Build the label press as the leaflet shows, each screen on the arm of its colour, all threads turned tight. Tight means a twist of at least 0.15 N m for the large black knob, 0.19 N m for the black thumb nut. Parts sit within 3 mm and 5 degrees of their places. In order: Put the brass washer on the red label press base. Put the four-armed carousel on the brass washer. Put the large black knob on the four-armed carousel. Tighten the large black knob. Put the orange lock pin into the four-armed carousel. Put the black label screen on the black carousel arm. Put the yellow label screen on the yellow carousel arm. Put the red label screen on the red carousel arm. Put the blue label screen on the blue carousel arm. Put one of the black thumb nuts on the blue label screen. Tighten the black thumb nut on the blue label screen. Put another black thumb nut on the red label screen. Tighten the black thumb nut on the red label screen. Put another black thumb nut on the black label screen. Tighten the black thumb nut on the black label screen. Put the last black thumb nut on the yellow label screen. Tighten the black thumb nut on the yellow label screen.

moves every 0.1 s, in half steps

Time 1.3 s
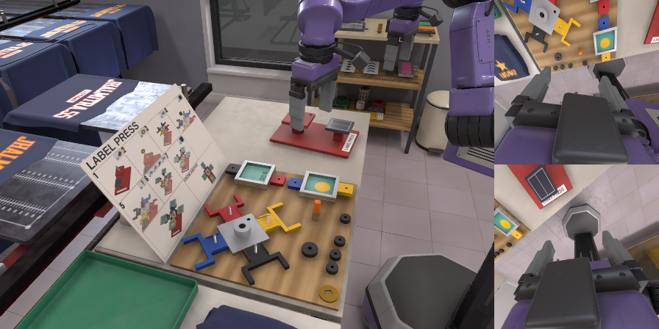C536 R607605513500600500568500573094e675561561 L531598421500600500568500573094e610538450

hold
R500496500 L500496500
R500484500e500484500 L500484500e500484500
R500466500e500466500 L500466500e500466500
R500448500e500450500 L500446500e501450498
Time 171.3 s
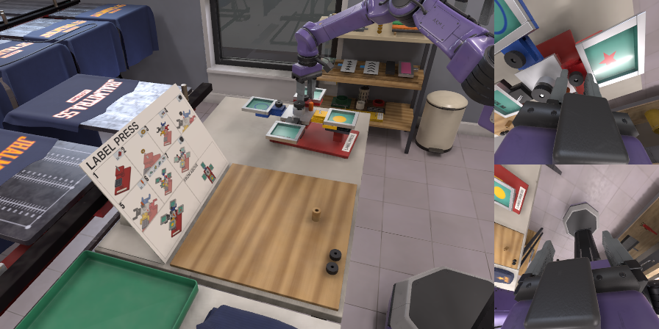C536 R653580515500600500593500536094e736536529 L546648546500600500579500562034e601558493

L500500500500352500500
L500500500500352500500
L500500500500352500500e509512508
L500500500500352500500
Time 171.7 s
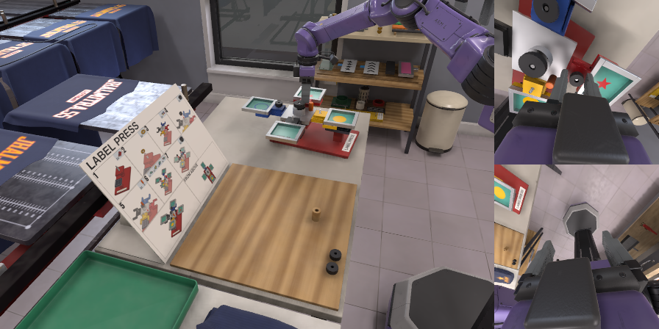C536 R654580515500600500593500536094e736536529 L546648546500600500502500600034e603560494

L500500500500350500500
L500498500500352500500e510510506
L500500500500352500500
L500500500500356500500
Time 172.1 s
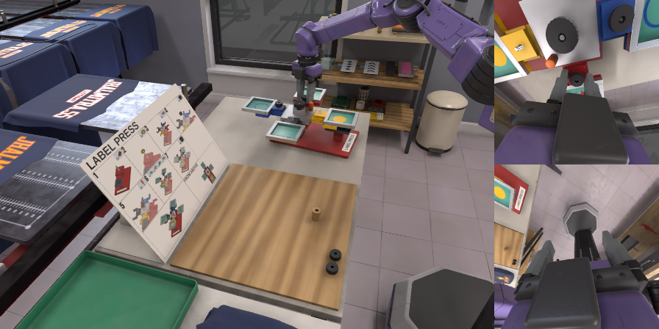C536 R653580515500600500593500536094e736536529 L546648546500600500424500565034e605562495

L500500500500374500500
L500498500500402500500
L500500500500464500500
L500500500500526500466e503502500
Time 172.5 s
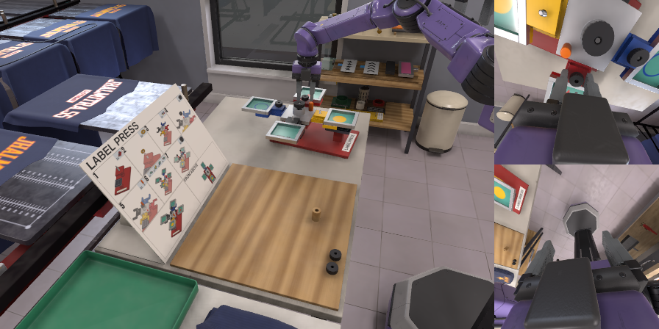C536 R653580515500600500593500536094e736536529 L546648546500600500403500523034e605562495

L500500500502586501500
L500500500502622501500
L500500500500642500500e494492495
L500500500500648500500
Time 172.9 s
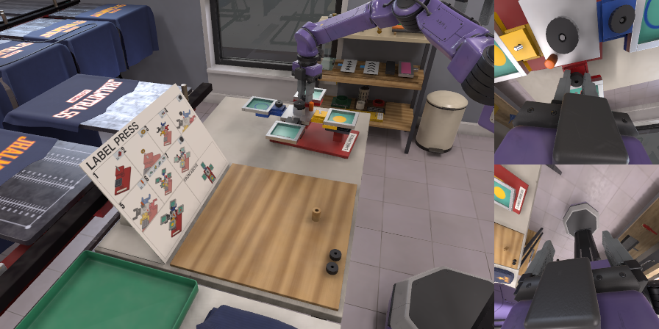C536 R653580515500600500593500536094e736536529 L546648546500600500440500580024e604562495

L500500500500648500500
L500498500500648500500e494492495
L500500500500648500500
L500500500500648500500
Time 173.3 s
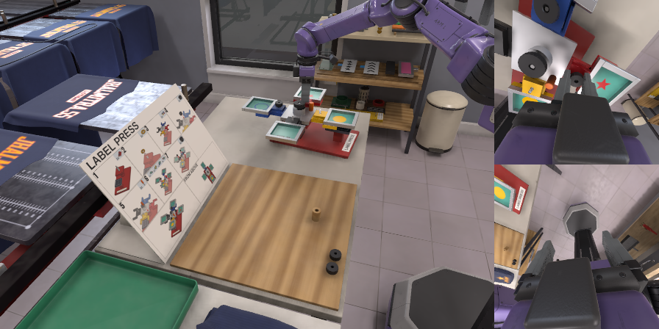C536 R653580515500600500593500536094e736536529 L546648546500600500523500597024e603560494

L500500500500648500500e492492493
L500500500500648500500
L500500500500650500500
L500500500501650498500
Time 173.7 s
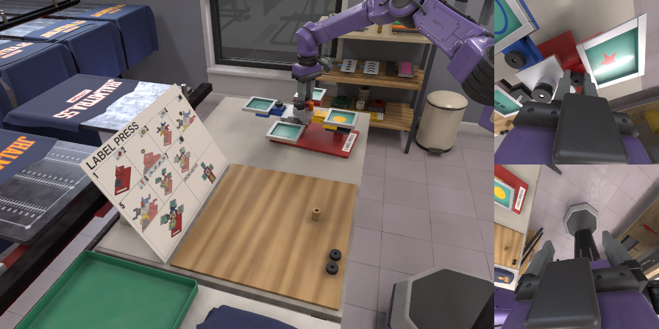C536 R654580515500600500593500536094e736536529 L546648546500600500590501544024e601559493

L501498498501648498500e487488491
L501500498501648498500
L501500498500648500500
L500500500500648500500
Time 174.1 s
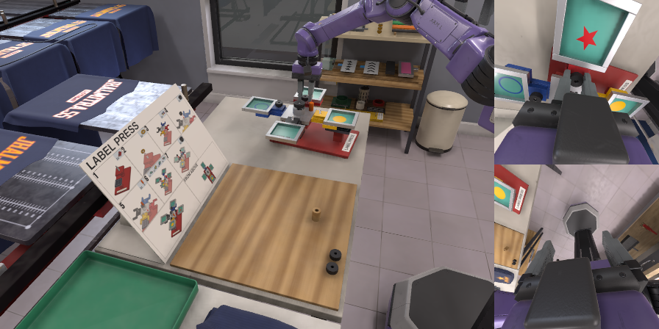C536 R654580515500600500593500536094e736536529 L546648546500600500595500469024e598557491

L500500500500648500500e482492490
L498498499500648500500
L498498499500650500500
L500498500500646500500
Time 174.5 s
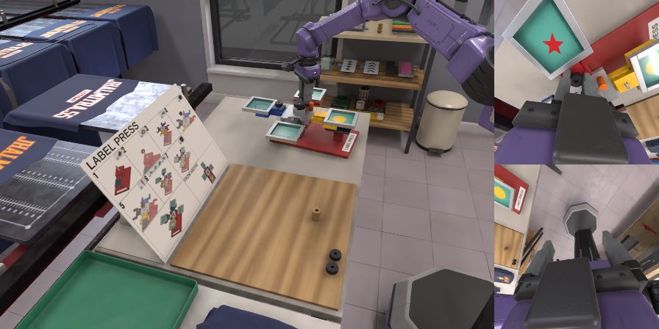C536 R654580515500600500593500536094e736536529 L546648546500600500526500403024e595555489

L500498500500626500500e484496491
L500498500500600500500
L500498500500562500500
hold
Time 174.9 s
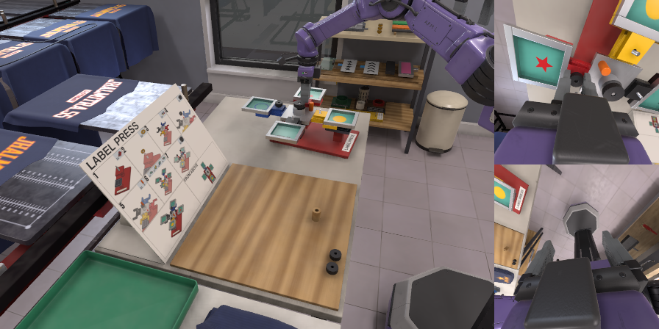C536 R653580515500600500593500536094e736536529 L546648546500600501471501404024e593555488

hold
hold
hold
L501498498498474499510
L501498498498444499500
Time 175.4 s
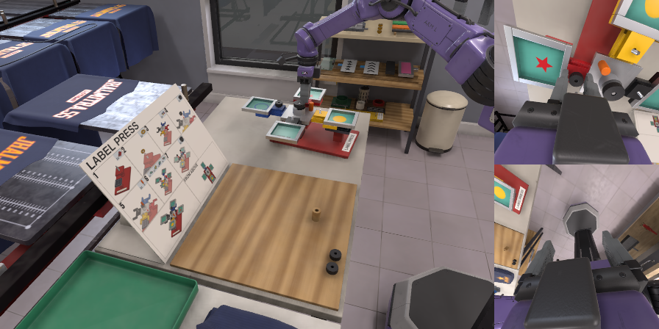C536 R653580515500600500593500536094e736536529 L546648546500600501476501403034e592555488

L501500498498404499500
L500502500499378502500
L500502500499360502500e524510515
L500500500500356500500
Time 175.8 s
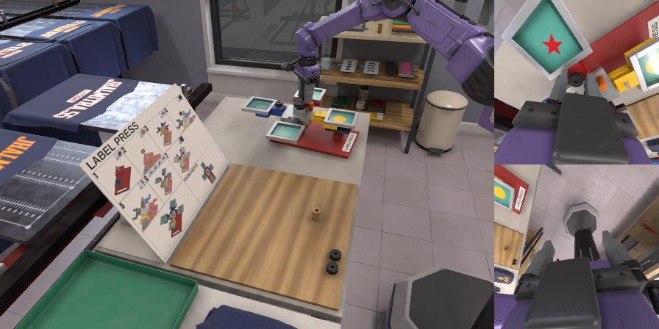C536 R653580515500600500593500536094e736536529 L545648546500600500546500411034e595556489

L500498500500354500500
L500500500500354500500
L500500500500354500500e521512513
L500500500500354500500
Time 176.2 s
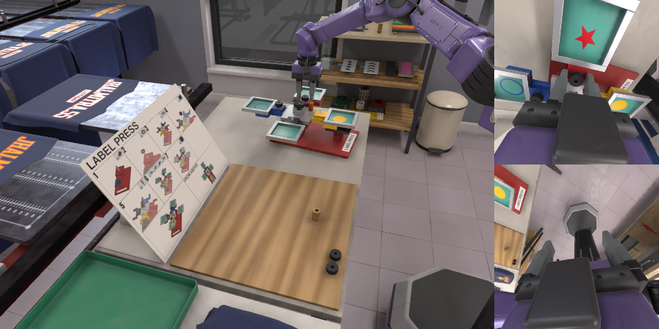C536 R653580515500600500593500536094e736536529 L545648546500600500597500477034e598557491

L500500500500354500500
L501500498498352499500
L501500498500352500500e513510509
L500500500500352500500
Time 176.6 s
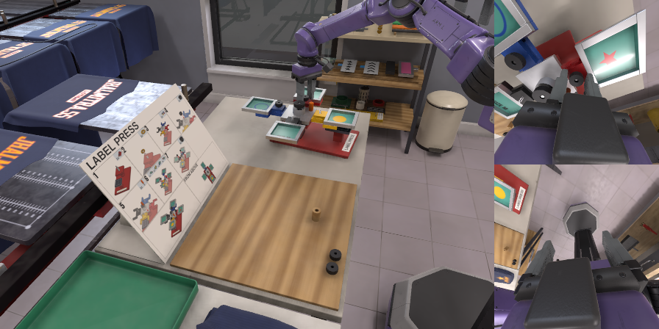C536 R653580515500600500593500536094e736536529 L546648546500600500580500560034e601559493

L500500500500354500500
L500498500500354500500e512510508
L500498500500354500500
L500500500500354500500
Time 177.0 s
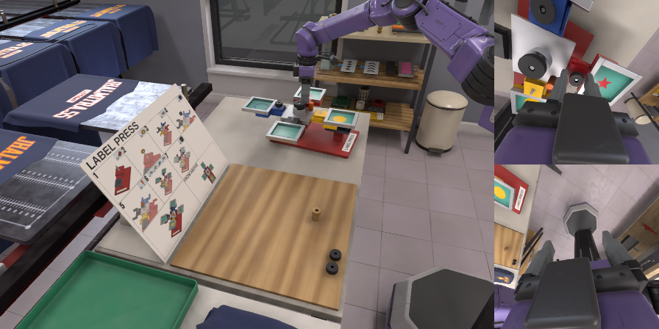C536 R653580515500600500593500536094e736536529 L546648546500600500517500599034e603560494

L500500500500354500500
L500500500500354500500e512510505
L500500500500354500500
L500500500500356500500
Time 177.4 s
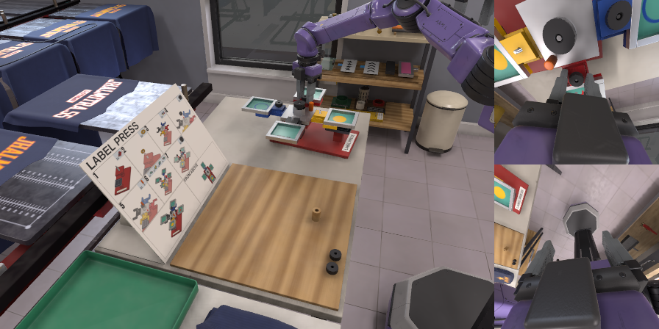C536 R653580515500600500593500536094e736536529 L546648546500600500428500569034e604562495

L501500498500374500500
L500500500500404500500
L500500500500464500500e509506502
L500500500500526500466
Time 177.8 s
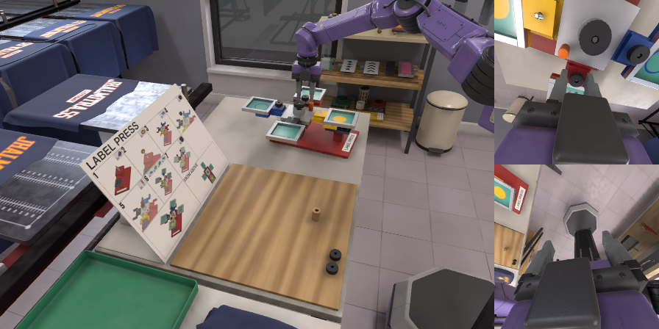C536 R653580515500600500593500536094e736536529 L545648546500600500404500528032e605563495

L500500500502584501500
L500500500502618501500
L500500500500636500500
L500500500500642500500e493494496
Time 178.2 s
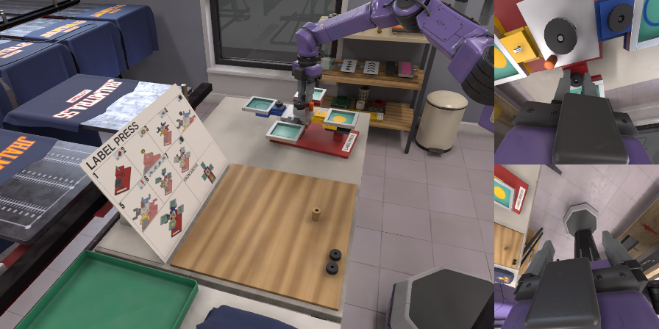C536 R654580515500600500593500536094e736536529 L546648546500600500442500582024e604562495

L500500500500644500500
L500500500500644500500
L500500500500642500500
L500500500500642500500e491492495
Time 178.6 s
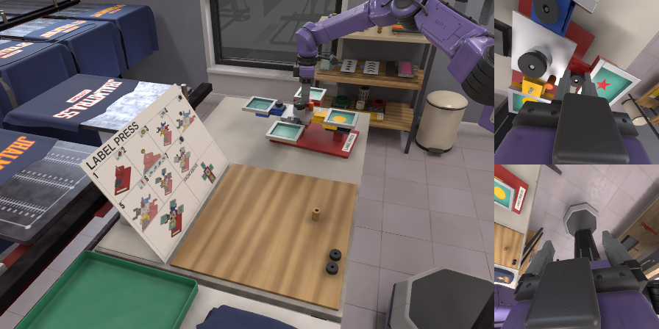C536 R654580515500600500593500536094e736536529 L546648546500600500523500597024e603561494

L500500500501642498500
L500500500500644500500
L500500500501644498500e489490491
L501500498501644498500
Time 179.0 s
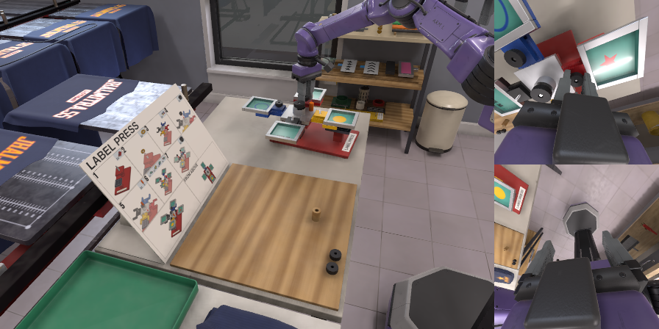C536 R654580515500600500593500536094e736536529 L546648546500600500588500547024e601559493

L501500498501644498500
L500500497500642500500
L498500499500642500500e487492491
L498500499500642500500
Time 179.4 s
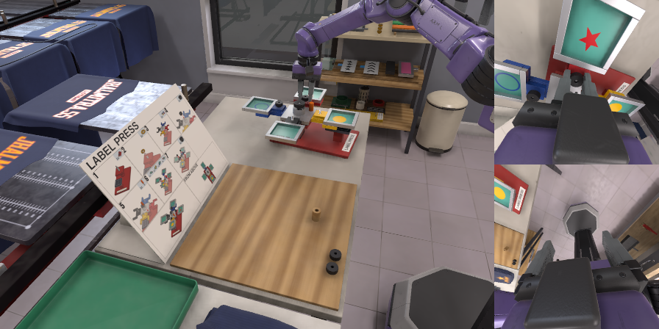C536 R654580515500600500593500536094e736536529 L546648546500600500594500465024e598557491

L498500499500644500500
L498500499500644500500e482492490
L498500499500644500500
L498500499500640500500
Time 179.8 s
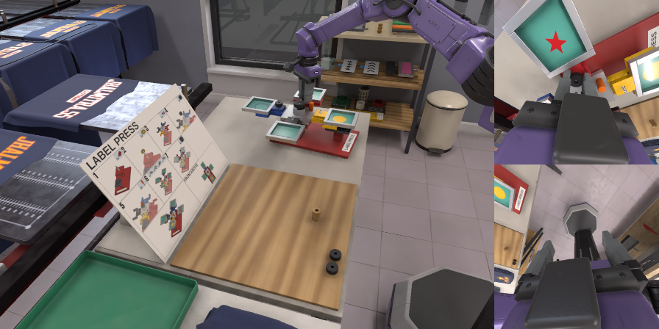C536 R654580515500600500593500536094e736536529 L546648546500600500535500406024e596556490

L498500499500628500500
L498500499500612500500e484496491
L498500499500592500500
L498500499500572500500
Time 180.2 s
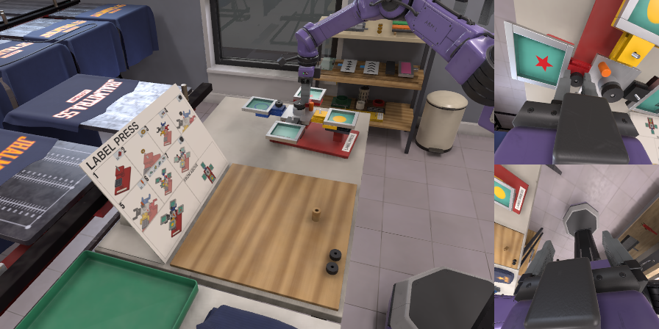C536 R654580515500600500593500536094e736536529 L546648546500600500471500404024e593555488

L500500500500554500500
L500500500500538500500
L500500500500524500500
hold
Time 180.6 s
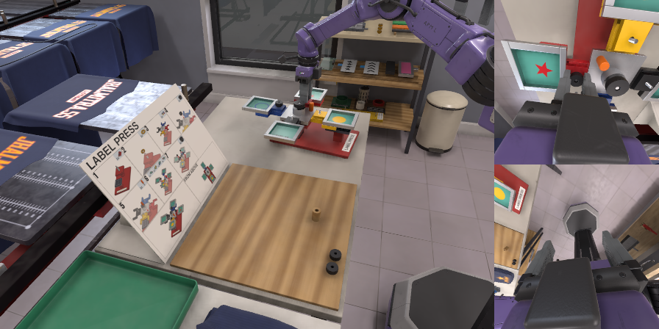C536 R654580515500600500593500536094e736536529 L546648546500600500452500412024e591555487

hold
hold
L497500500500500500512
hold
